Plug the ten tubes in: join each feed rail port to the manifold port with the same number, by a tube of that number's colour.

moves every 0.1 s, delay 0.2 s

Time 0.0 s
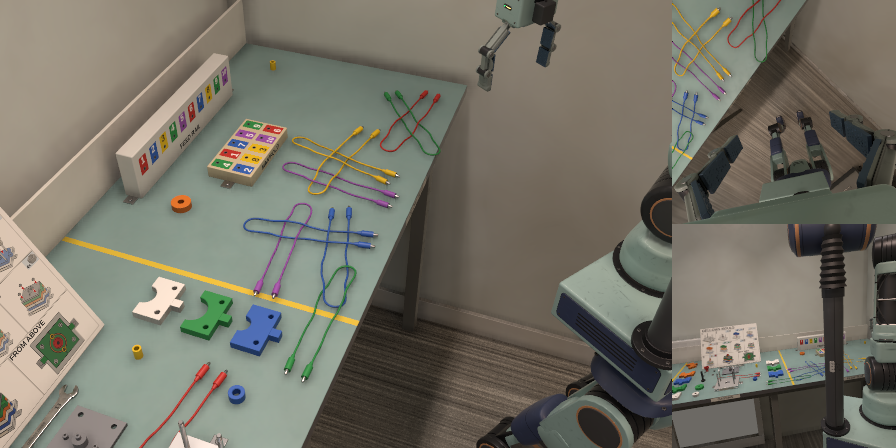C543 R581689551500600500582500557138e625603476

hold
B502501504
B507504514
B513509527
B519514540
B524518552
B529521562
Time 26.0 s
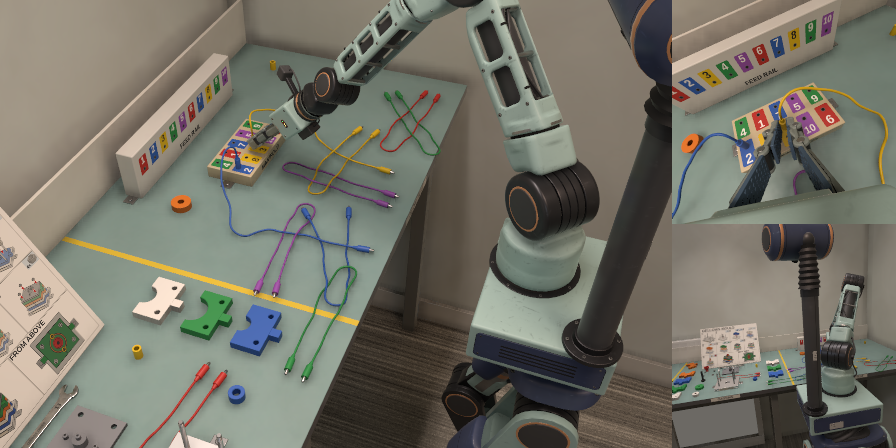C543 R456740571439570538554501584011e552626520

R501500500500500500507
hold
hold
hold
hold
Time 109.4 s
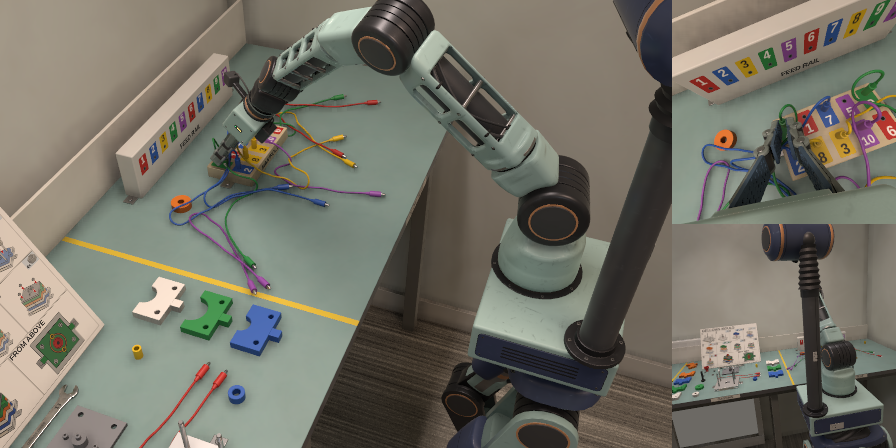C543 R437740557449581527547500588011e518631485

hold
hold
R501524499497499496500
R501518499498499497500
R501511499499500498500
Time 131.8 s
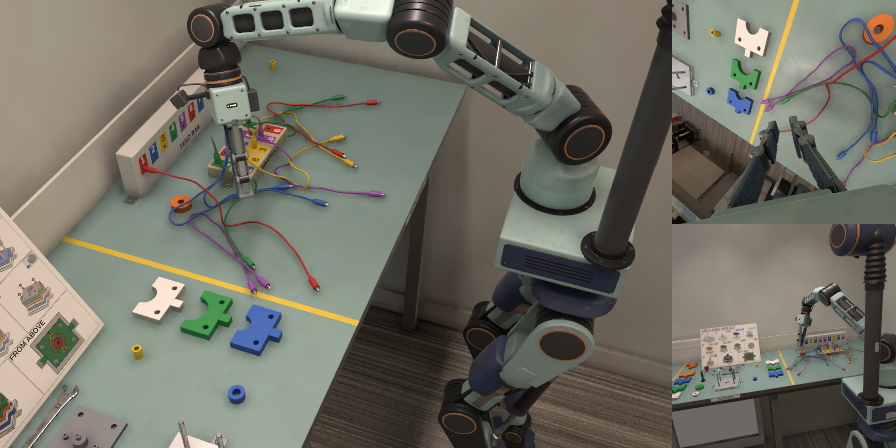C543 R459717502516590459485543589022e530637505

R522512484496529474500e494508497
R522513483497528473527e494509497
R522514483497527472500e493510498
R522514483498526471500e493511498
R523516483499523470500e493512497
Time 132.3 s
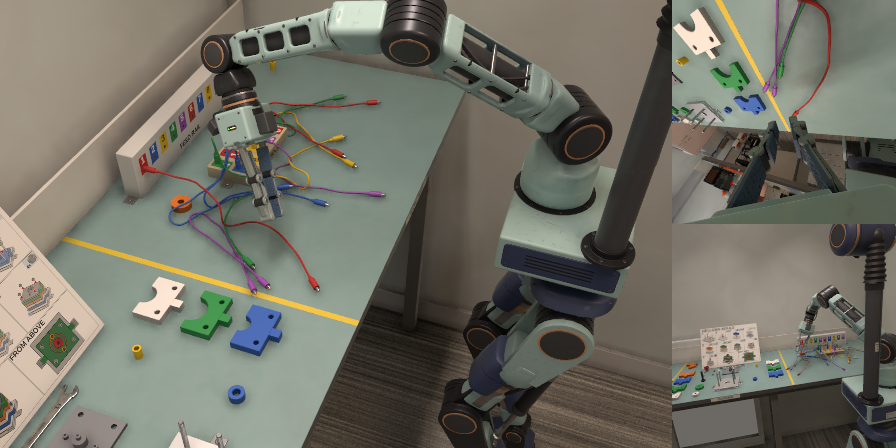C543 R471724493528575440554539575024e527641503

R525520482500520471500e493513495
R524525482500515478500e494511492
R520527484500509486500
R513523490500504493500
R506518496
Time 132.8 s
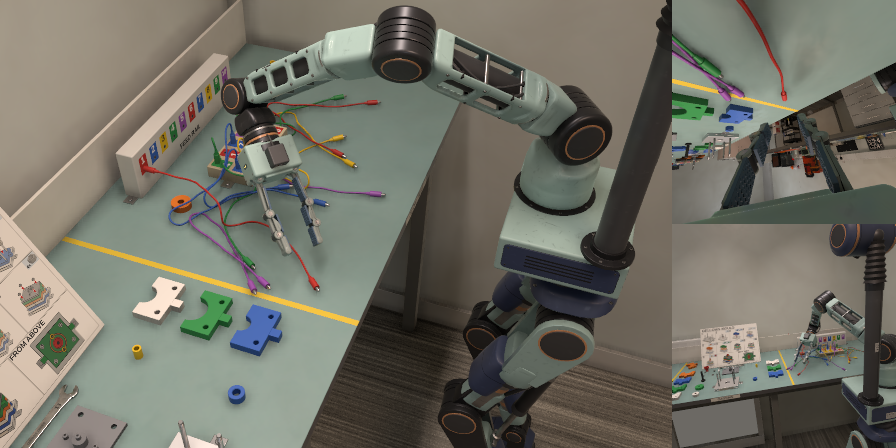C543 R483734484536559428587506549049e524646501

R501509499
R500503500
hold
hold
R499503498500500500473
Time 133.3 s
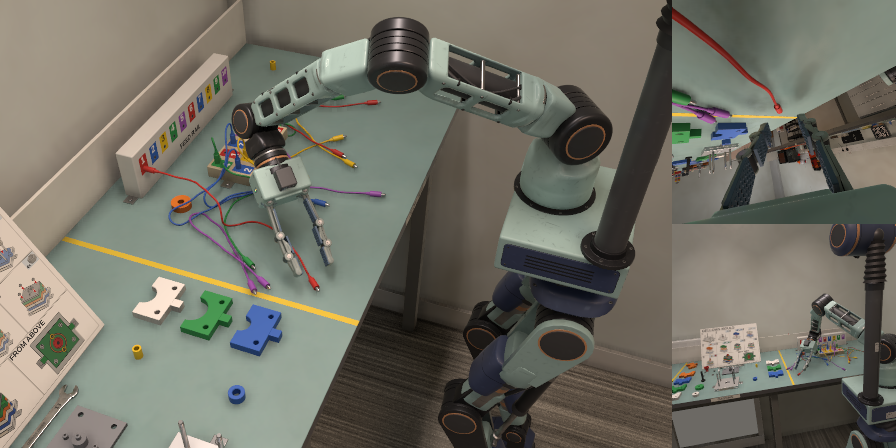C543 R487742482537557427589500546049e523649500

R499508496
R499513497
R499516498
R500514500
R500509501
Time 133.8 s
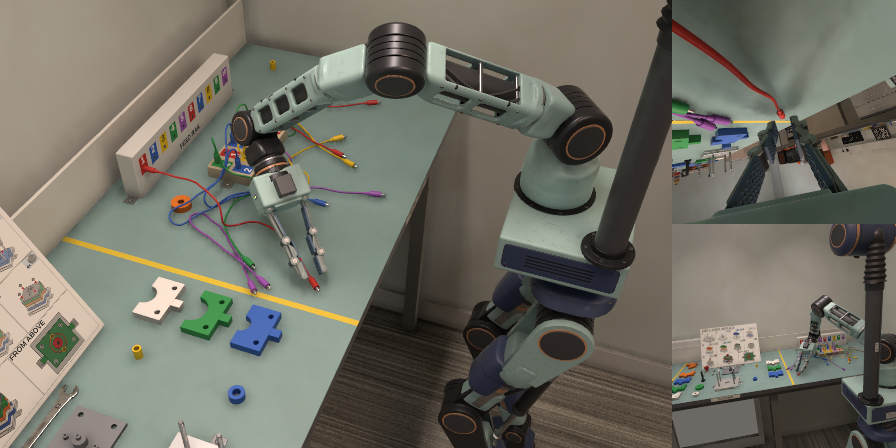C543 R486747480538557427589500546022e521652499

R500504501
hold
R500502500
hold
R500502500501500500490
R500501500501500500490
R501501501501500500481
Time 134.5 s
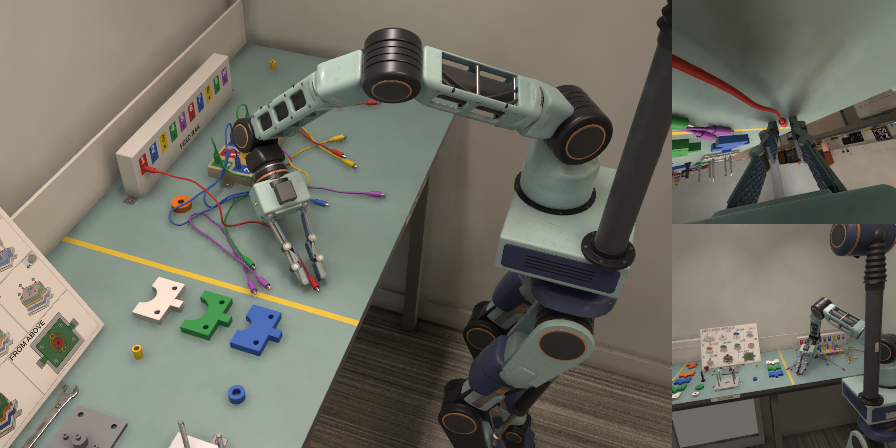C543 R486749480537557427589500546019e520654500

R501500501
hold
hold
hold
hold
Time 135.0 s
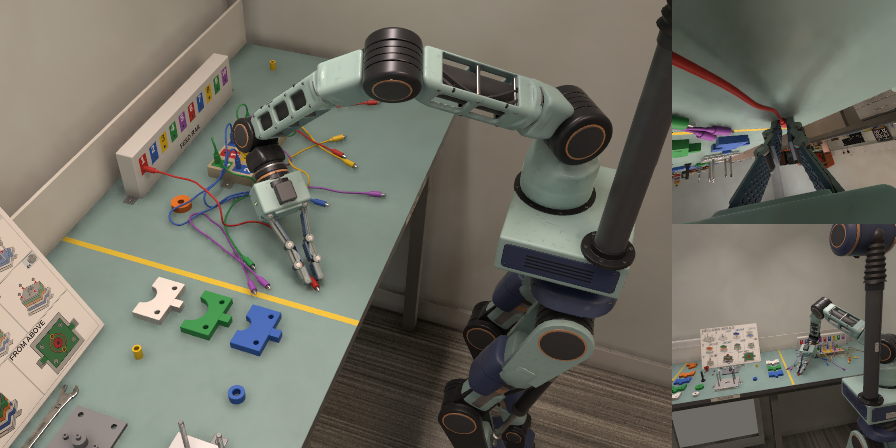C543 R486749480537557427589500546011e521653500

R499493500
R498485502e504493498
R495473508500500501500e506488501
R491464514500499504500e509482506
R485459525502497509500e511478510
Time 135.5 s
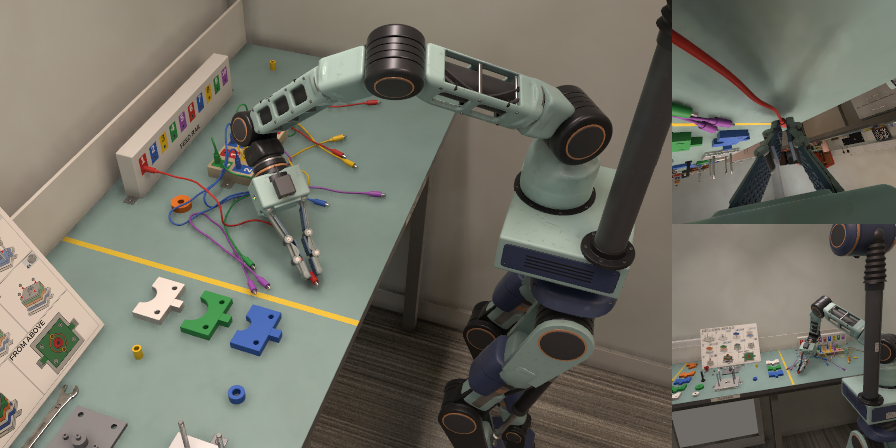C543 R485742482537558427589501546010e522650500

R479459533504496515500e513476511
R476461537506494519500e514476511
R475465539507493522500e514479511
R474470541508492523500e512482511
R473475543508492523500e510486511
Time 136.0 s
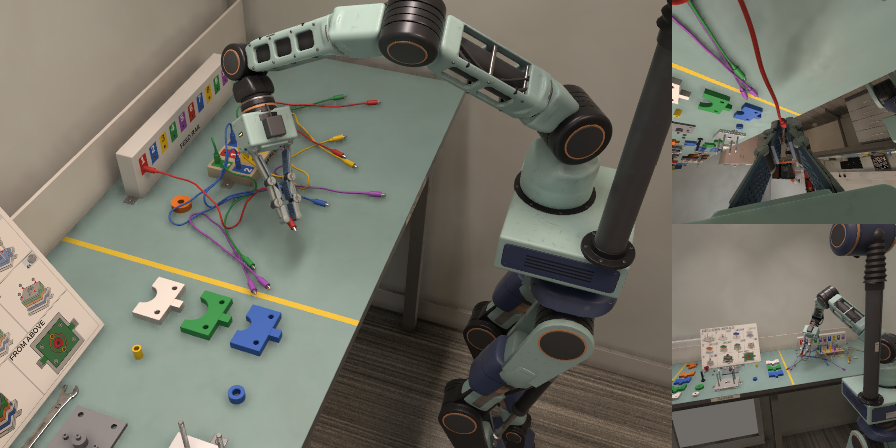C543 R474721499523573435581522554010e529638505

R472479544509491522500
R471483544510490522500
R470487545511490521500
R469490545512491521500
R469494545512490520500
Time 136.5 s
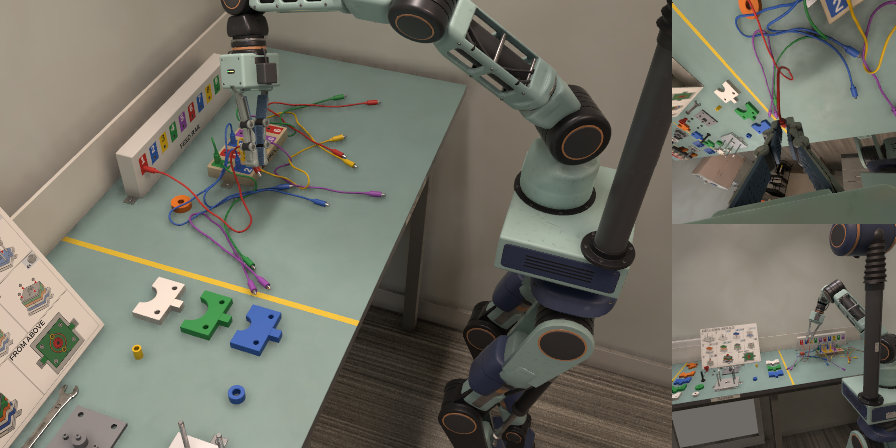C543 R458710523500587451556541572010e532633513

R470497545513490520500e499502508
R470500547514490520500e499502507
R473502546515490519500e499501508
R475505549516489518500
R479510549516490518500
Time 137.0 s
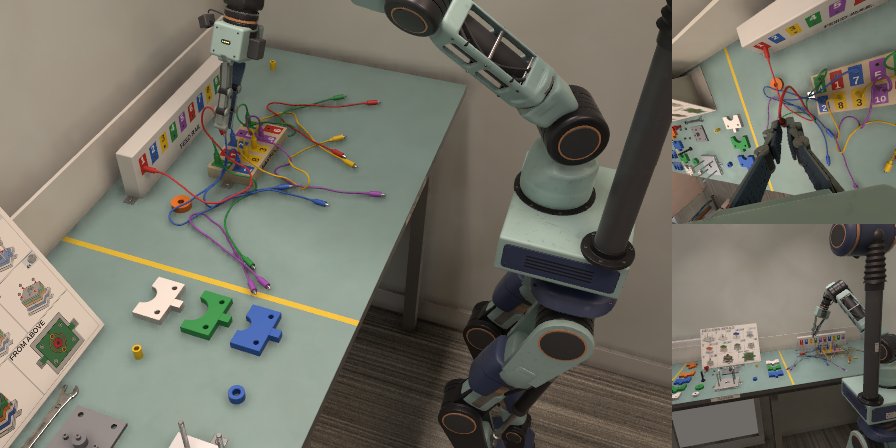C543 R443708546476592469528538588010e531634518

R486520548516490517500
R493530544517490516500
R497544529516491515500e502498500
R501552514515493512500
R510544499511496507500
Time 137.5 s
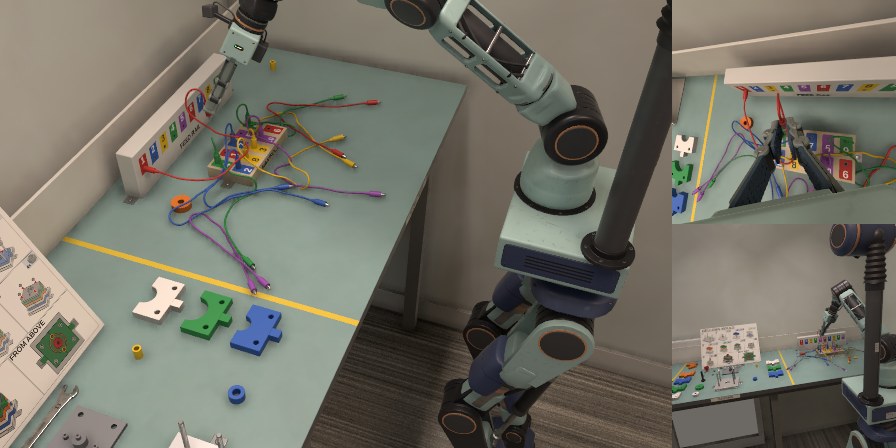C543 R434721572448585489497511599010e532634524

R518530489506499503500
R519515486502500501500
R514505489
R507502493
hold
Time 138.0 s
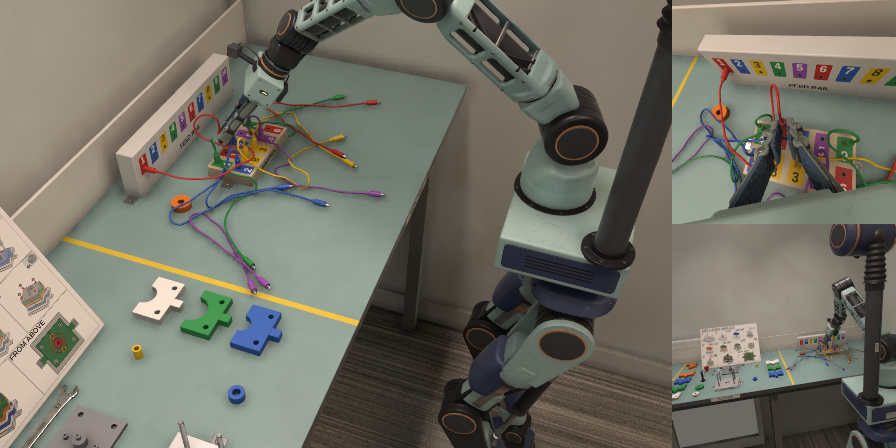C543 R440735569442581497494499600010e536630522

hold
R501501499
hold
hold
hold
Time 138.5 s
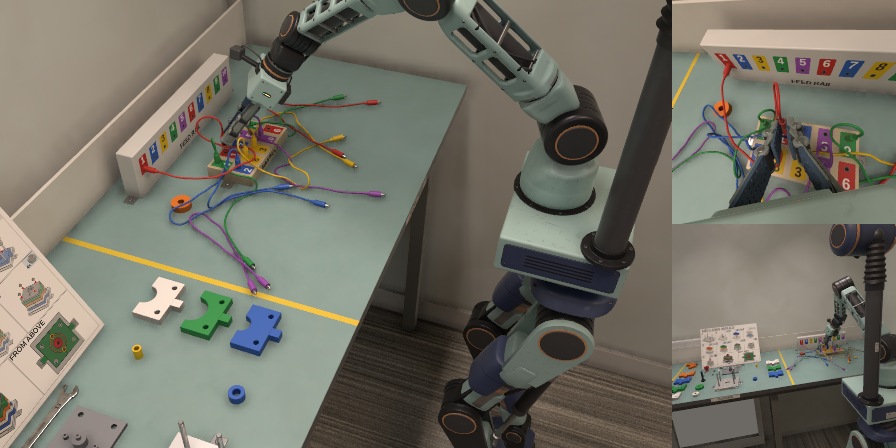C543 R441735569442582496494500600010e536630522

hold
R501501499
R500502498
R500504498
R500505499
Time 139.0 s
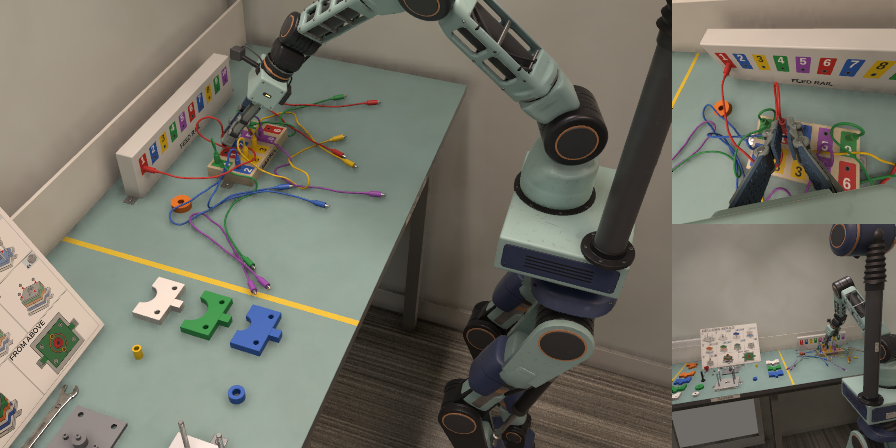C543 R441735568442582496494500600010e536630522

R501505500
R501505500
R500505500
R500505500
R500505499
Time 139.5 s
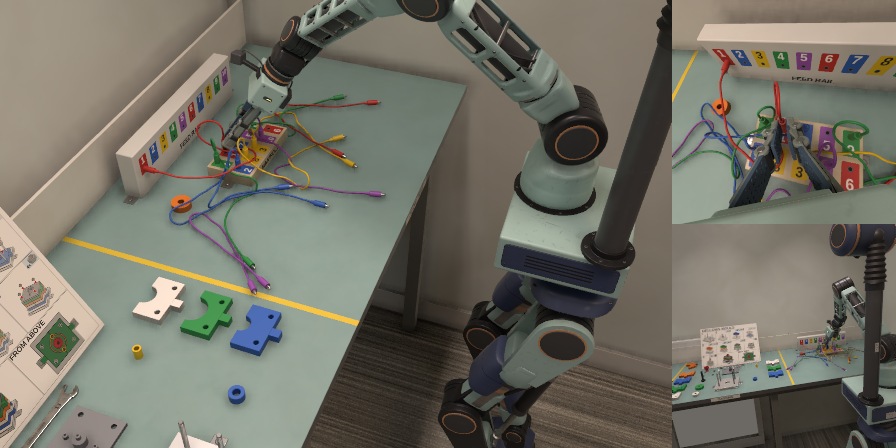C543 R441738568442582496494500600010e535630523

R500507499500499499500
R500508499500499498500
R501509499
hold
hold
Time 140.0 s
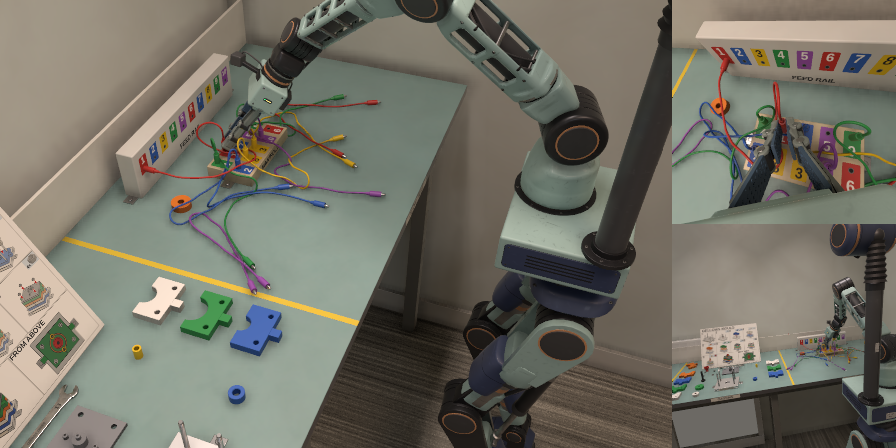C543 R441738568442582496493499600010e535631523

hold
R501510499
R501512499499500497500
R501513499
R501514499
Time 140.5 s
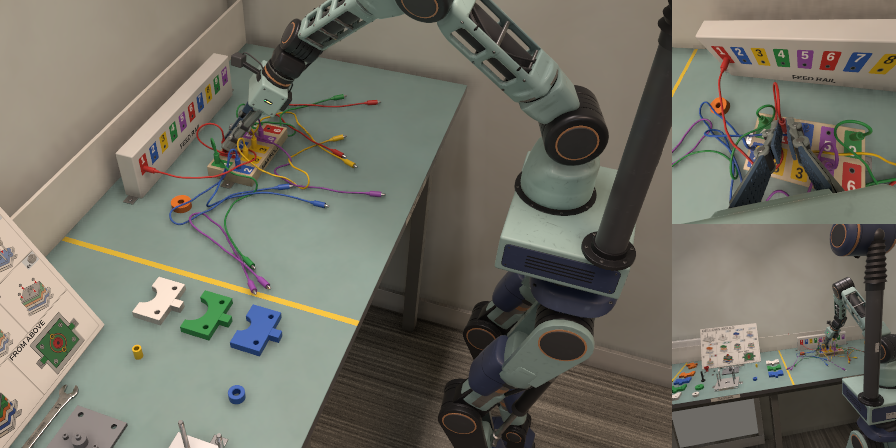C543 R441739568442582496493500600010e534631523

R501514499
R501513499
R501508499500500498500
R500504500500500499500
R500503500
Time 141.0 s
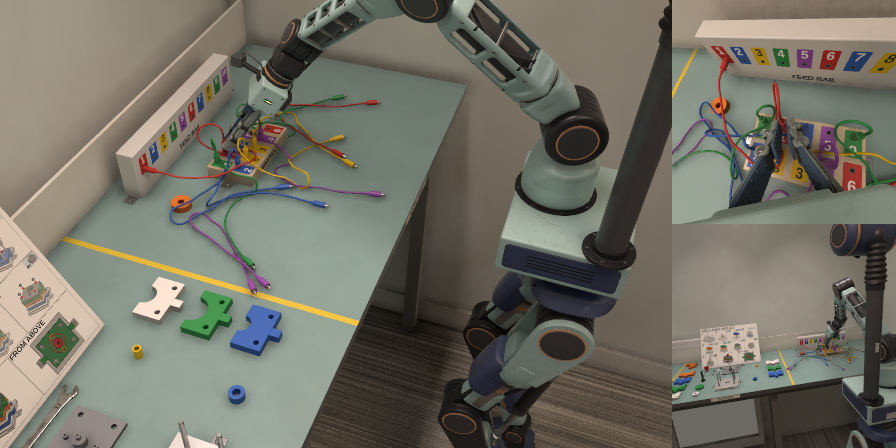C543 R441739568442581496493500600010e535631523

hold
hold
R500501500500500500510
R500500500500500500506
R500497500
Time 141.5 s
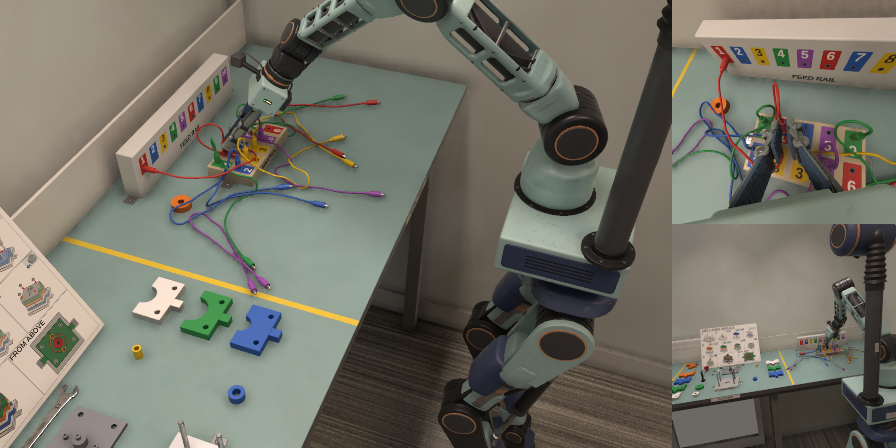C543 R441739568442582496493500600013e535631523

R500496500
R500497500
hold
hold
R499500501500500500484
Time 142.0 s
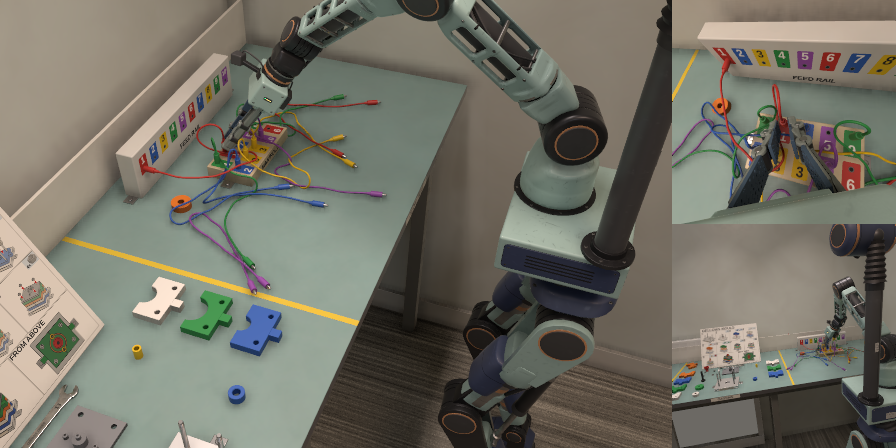C543 R441738568442582496493500600016e535630523

hold
hold
hold
hold
hold
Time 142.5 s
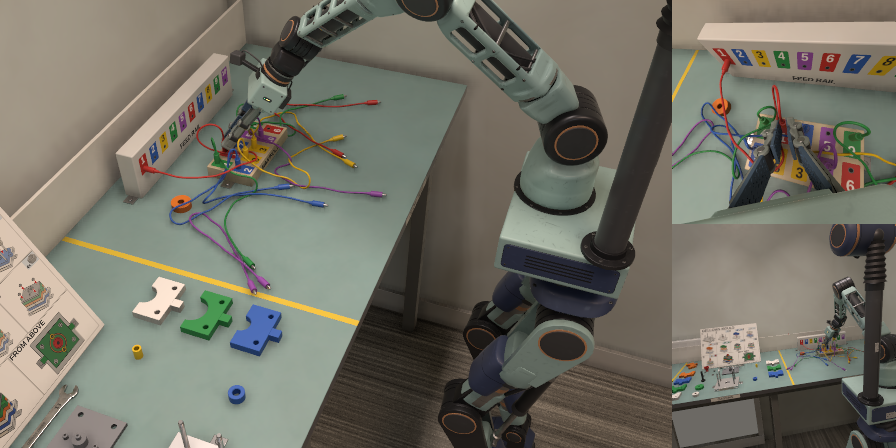C543 R441738568442582496493500600011e535630523

hold
hold
R502509499500500498500e495505496
R504518499500500497500
R505523498500500496500
R505526498
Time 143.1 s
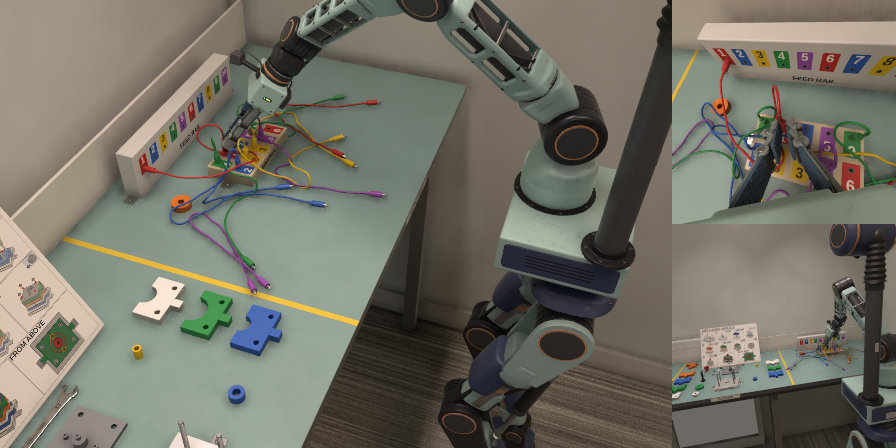C543 R441738568442582496493500600010e534631523

R503527498499500494500
hold
R501525498
R500524498
hold
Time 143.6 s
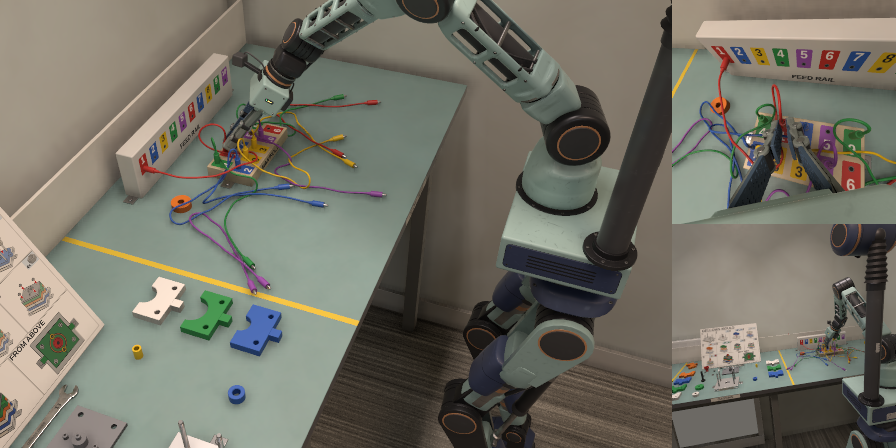C543 R442739568442581496493500600010e534631523

R499523497
R500522497
R501521498
R502515499500500497500
R501508499500500498500
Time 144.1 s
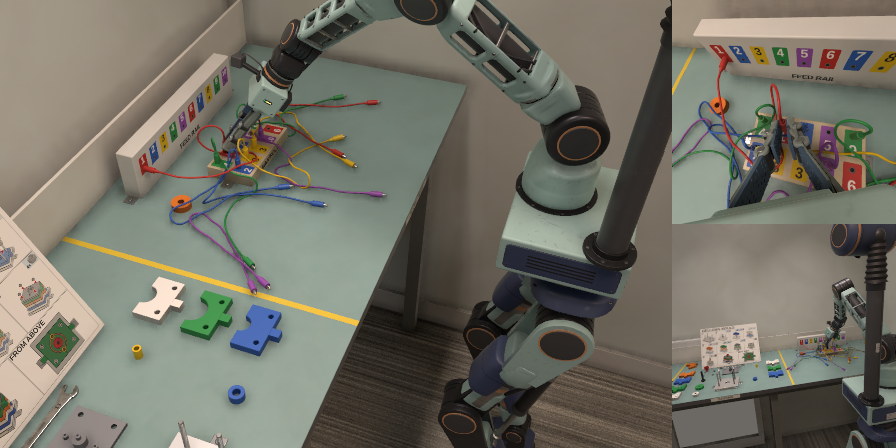C543 R441739568443582496493500600011e534632523

R501502500500500499500
R501498500500500500500
R501497500500500501500
hold
hold
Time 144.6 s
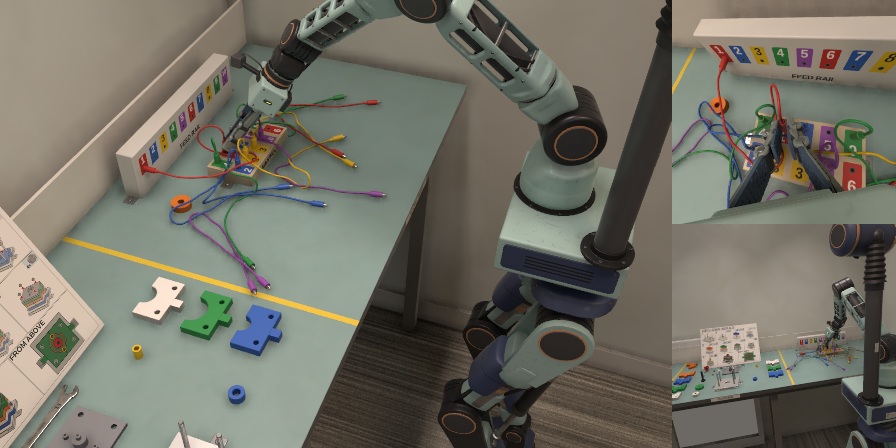C543 R441739568443582496493500600011e535631523

R501497500500500500511
hold
hold
hold
R499500500
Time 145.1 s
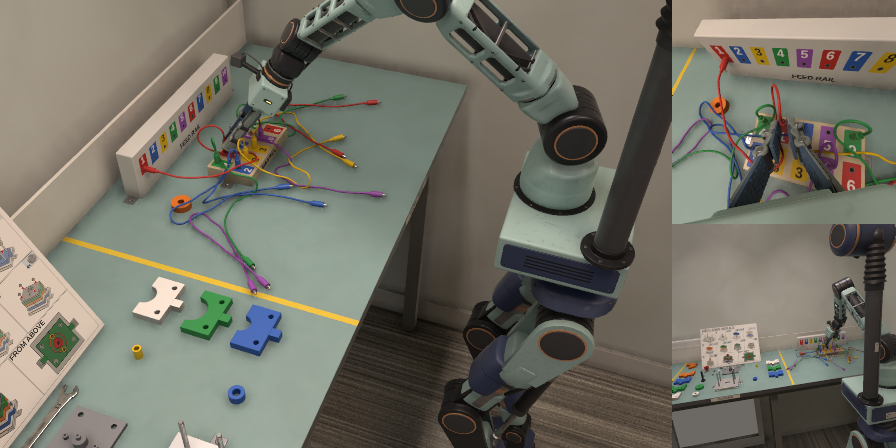C543 R442738568443582496493500600022e535630523

R500494500
R502487500
R504475500
R505464500500500498500e511488487
R505453500501500492500e508491481
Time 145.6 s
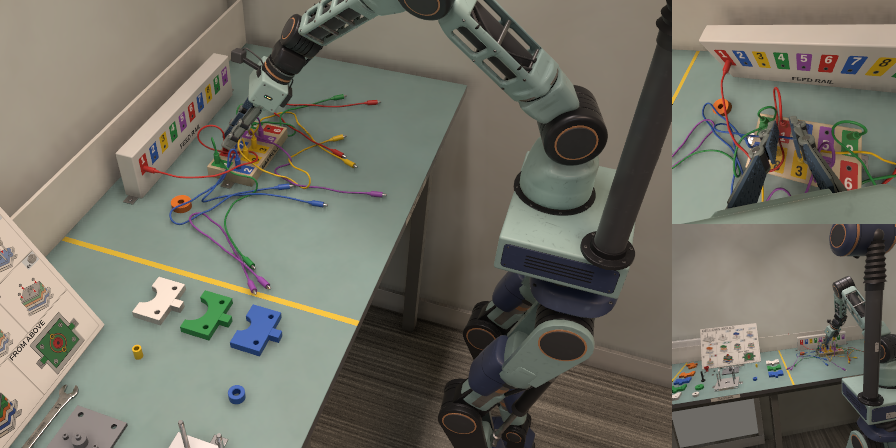C543 R442734568442582496493500600022e538627522

R506447500501499487500e504496482
R511447505502499483500
R518453512503499480500
R528471522503500478500
R537489531503500478500
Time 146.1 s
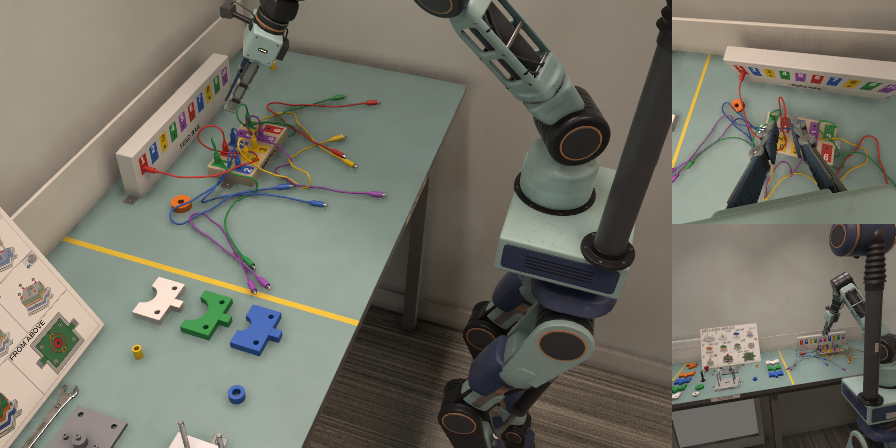C543 R447708570460592498492499600022e539626515

R541502536502499478500
R541507536502499478500
R541511535502499478500e481526522
R540514534502499479500e481528522
R540517533502499479500
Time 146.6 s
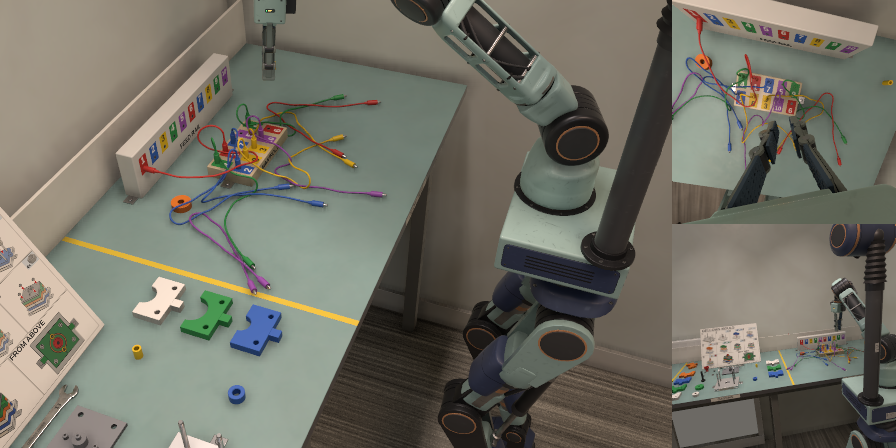C543 R467704587500600503489497599022e531636526

R540520533502499478500
R539522531502499478500
R538524530502499479526
R538526529502499479500
R539529529502499479500
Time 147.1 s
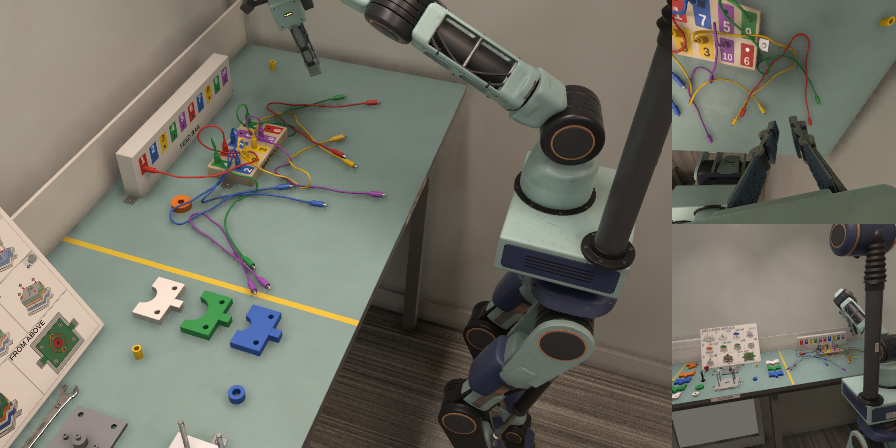C543 R488715605539592508486498599022e523653539

R536531528501499481500
R535532526501500484500
R530533522501500489500e496530509
R522530516501499494500
R513523509
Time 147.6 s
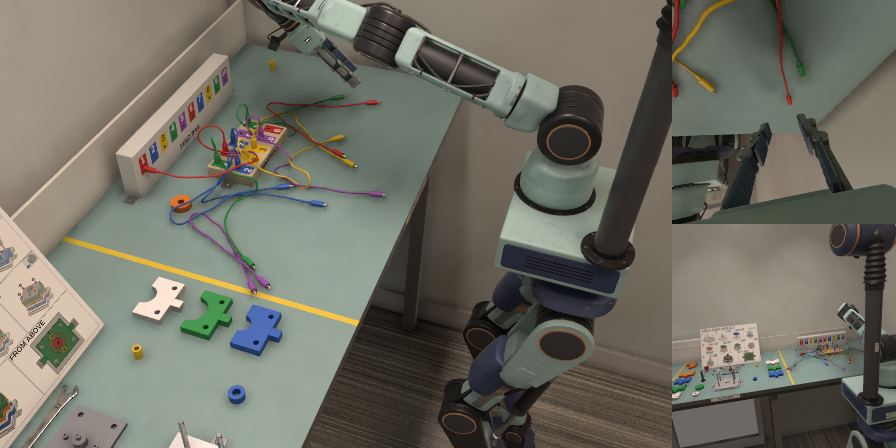C543 R509732621568573510485500599048e519672549

R506515505
R502507502
hold
hold
hold
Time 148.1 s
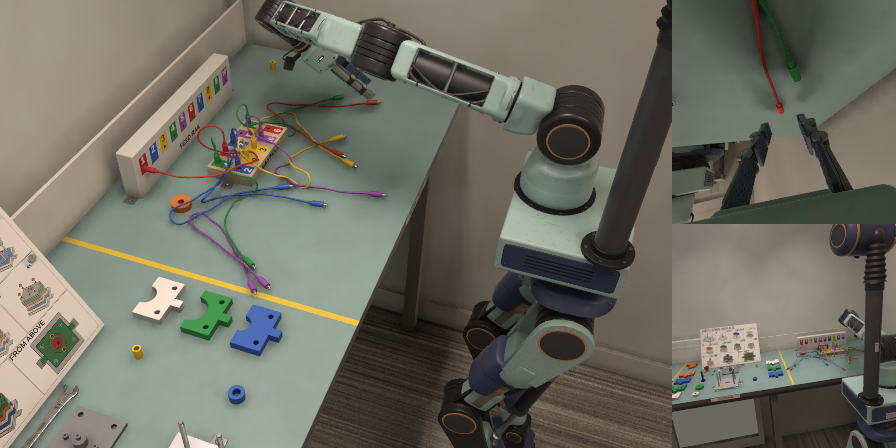C543 R514741625570571511484500599048e519675549

R501504499500501500474
R503509499500503500500
R503514500
R501516500
R500514499
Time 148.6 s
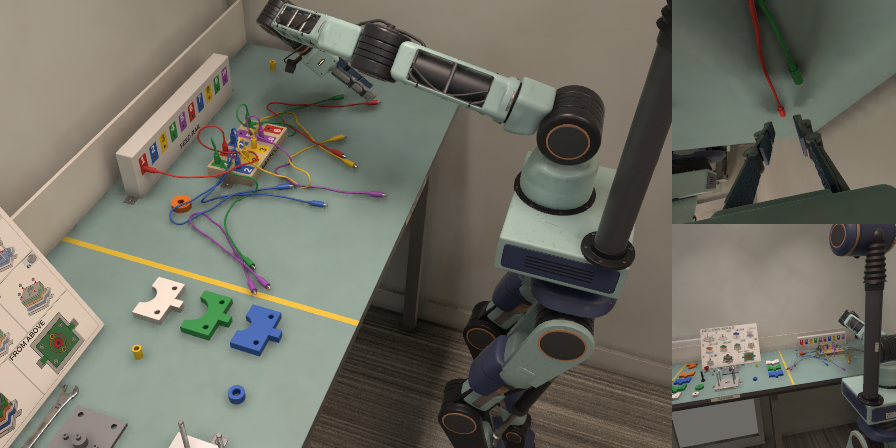C543 R515744625570571509487500599022e519677550

R500509500
R500504500
hold
R499500500
hold
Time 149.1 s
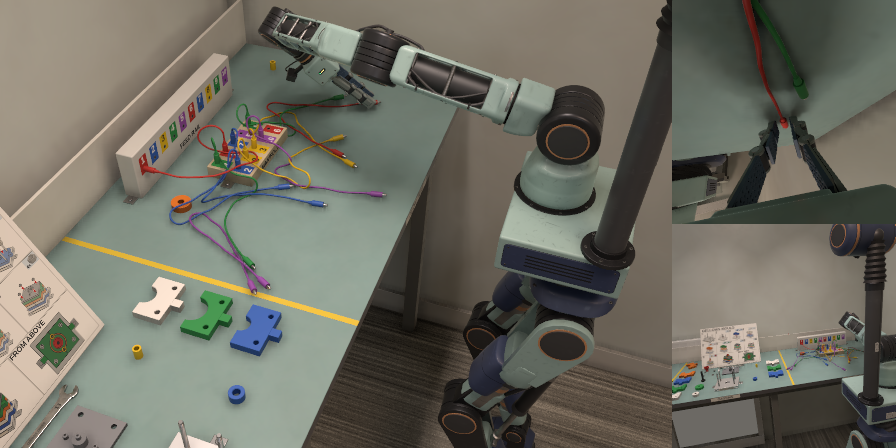C543 R515749624570571509487500599022e519679551

hold
R500501500
hold
R500501500
hold
hold
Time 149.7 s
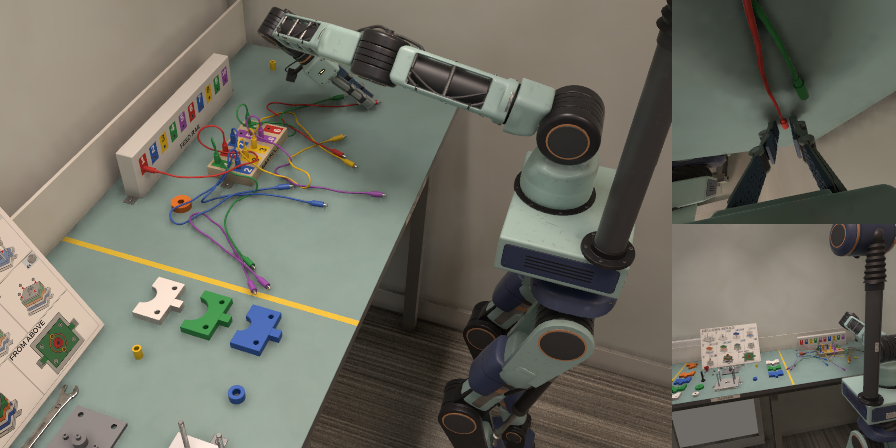C543 R514749624570571510487500599022e519680551

R500501500
R500502500
hold
hold
R501501500500500500479
R502500500
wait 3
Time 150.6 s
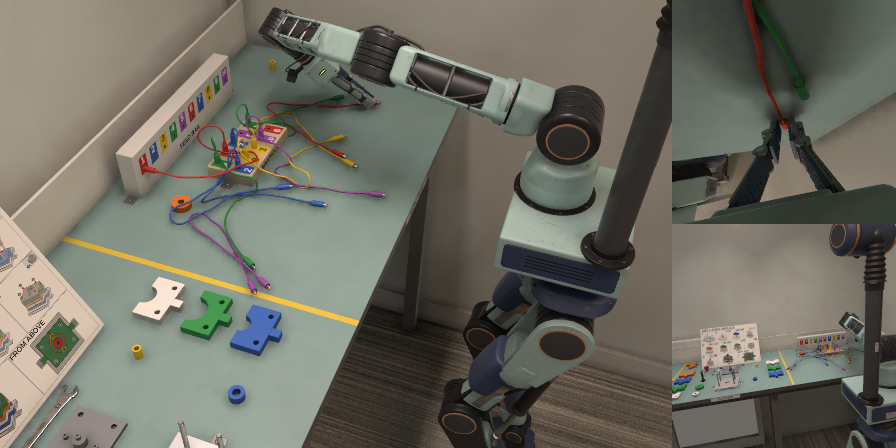C543 R515749624570571509487500599011e519679550

hold
hold
R500494500
R499486499500500501500
R494475496502500503500
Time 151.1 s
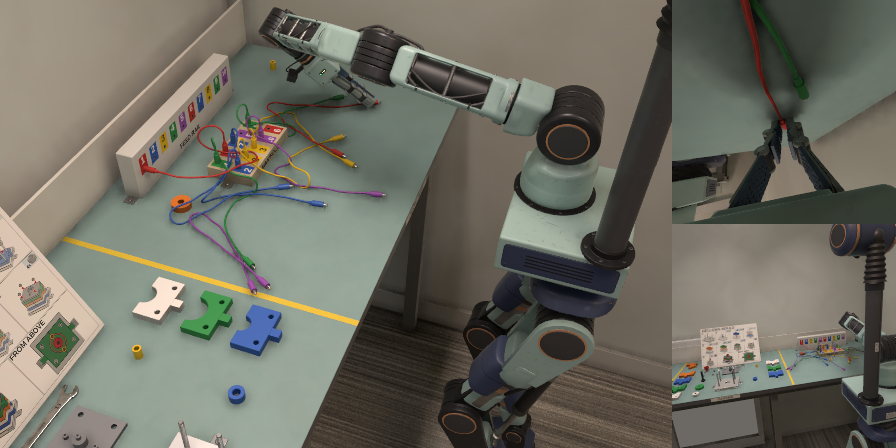C543 R515748624570571510487500599010e519679550

R489468492505500507500
R483465488511499516500e498451455
R480467485517499524500
R479470481520499529500
R479475481519500530500
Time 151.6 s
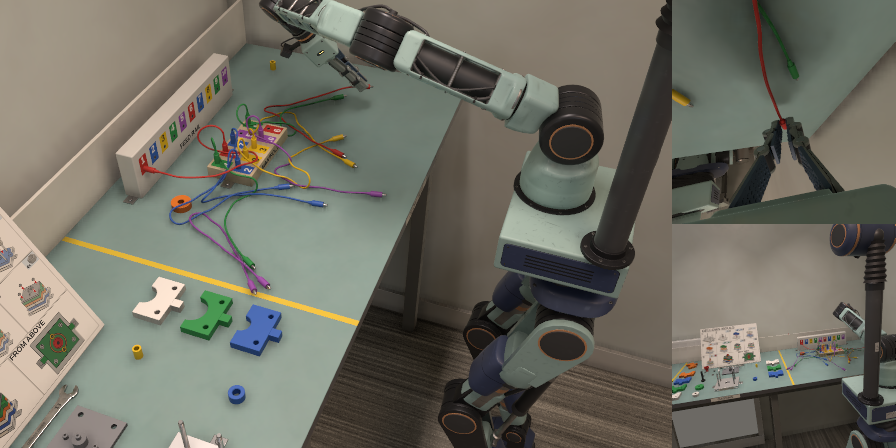C543 R508732620552583522488481598010e519657532

R478479481518500531500e529451440
R476481481517500531500e533460445
R474482480516501531500e535466453
R473485480514501532500e536471463
R471489480512500532500
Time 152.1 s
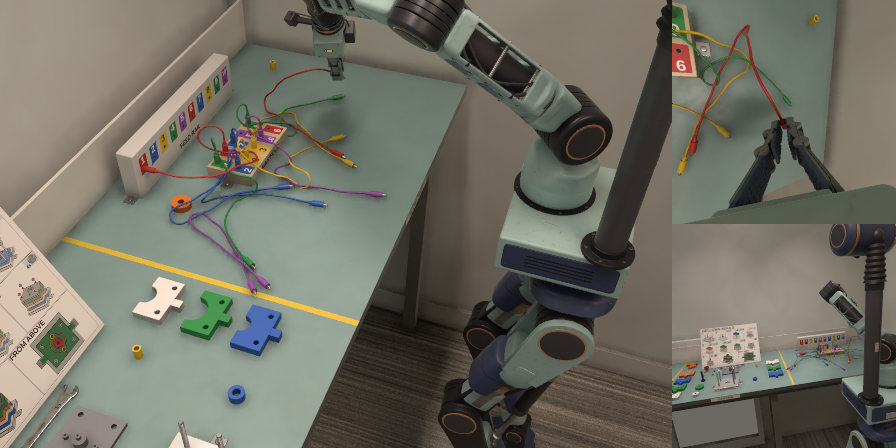C543 R495720608499586551511449586010e536630500

R469491479511500532500
R468496479508500531500
R467500480506499530500
R465504480499499527500e518480548
R461506478491498525500e509489549
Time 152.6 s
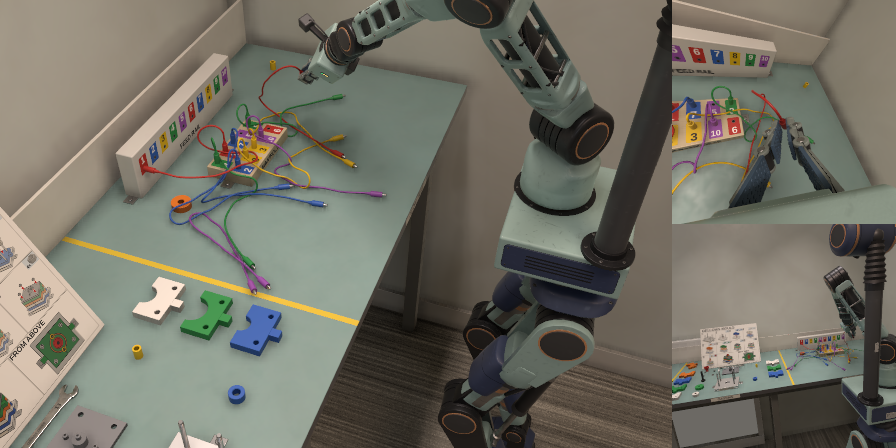C543 R479717596455562564543451576010e553617501

R466511482484497517500e505495545
R476514489480496508500e507497542
R484517494478496502500e509498544
R490522498481496499500e507502548
R496530502485497498500
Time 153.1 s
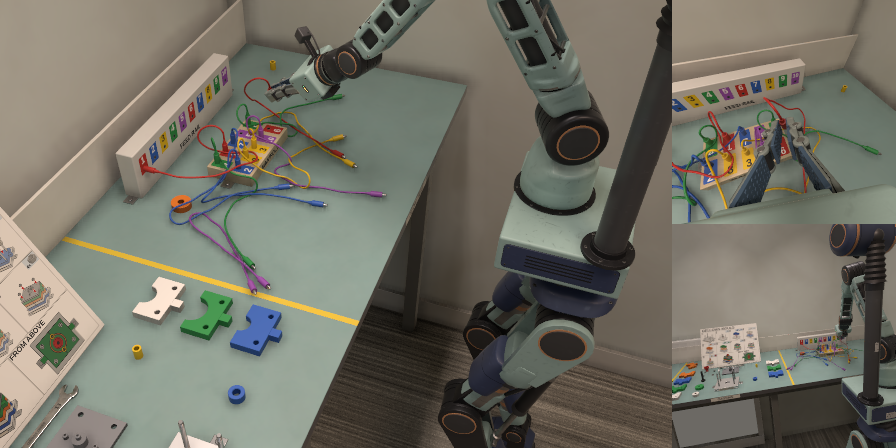C543 R464723588438564545549487586010e556614523

R499530503489498499500
R501523503
R501512502
R501505500
hold
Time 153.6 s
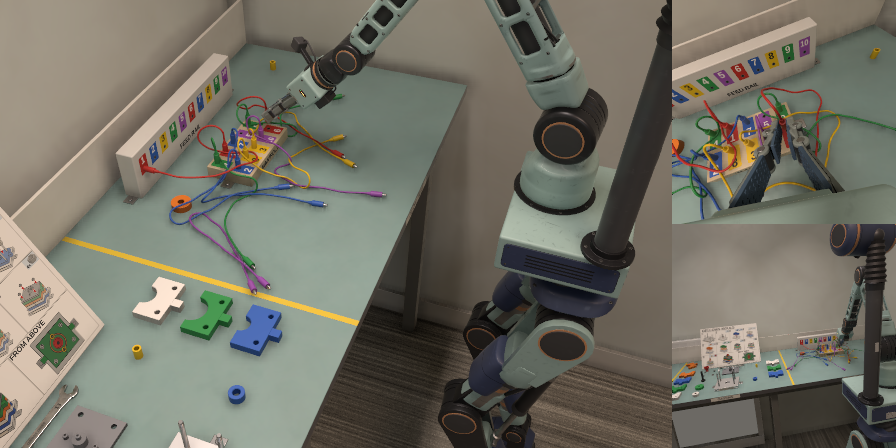C543 R463735588437571533546500589010e555618539

R500501501
hold
R500502501501500503500
R501505502503500507500
R501506502503500507500
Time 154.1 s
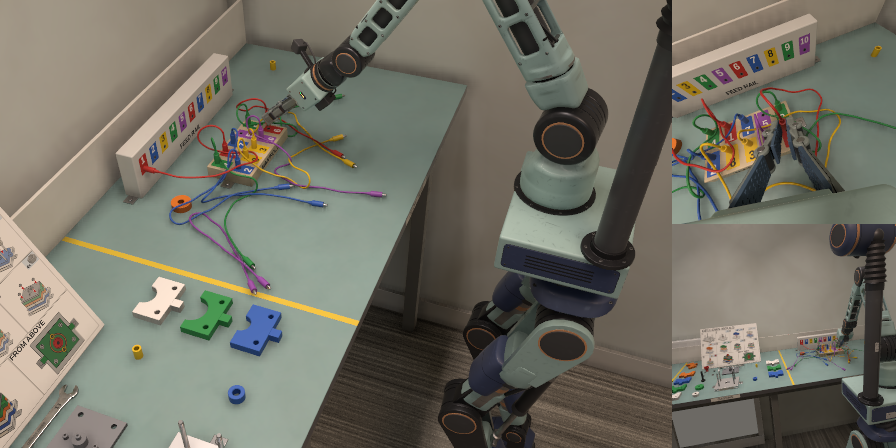C543 R462736588436570533547500589010e555618540

R500505500502500504500
R500503500
R501504500
R501505500499500499500
R501507500
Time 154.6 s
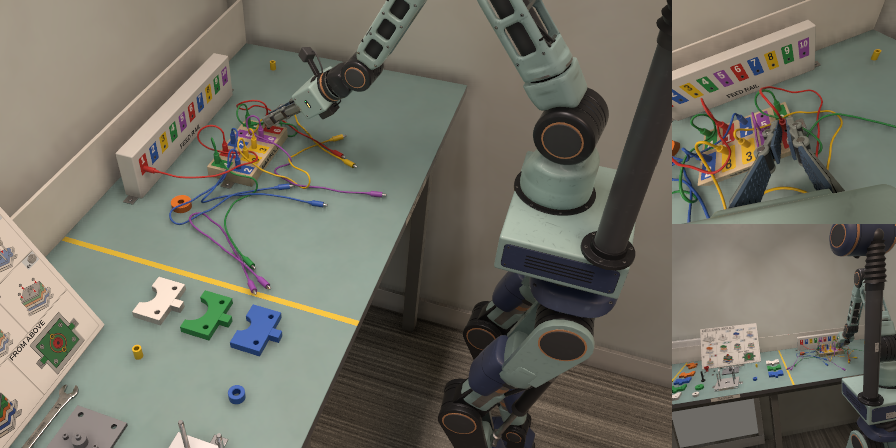C543 R463738589431564535546501589010e553620542

R501509500499500498500
R501511500499500497500
hold
hold
R501507500499500498500
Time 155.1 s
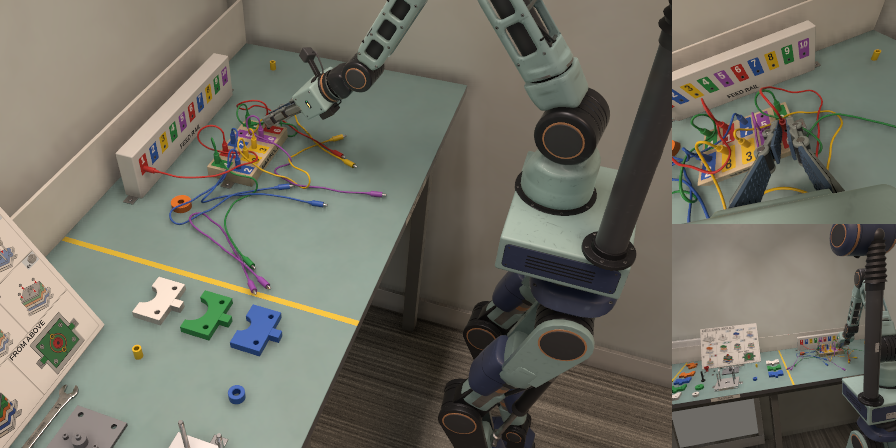C543 R463738589431563535546501589010e553620542

R500504500
R500501501499500499500
R500499501
R500497500
R500496500
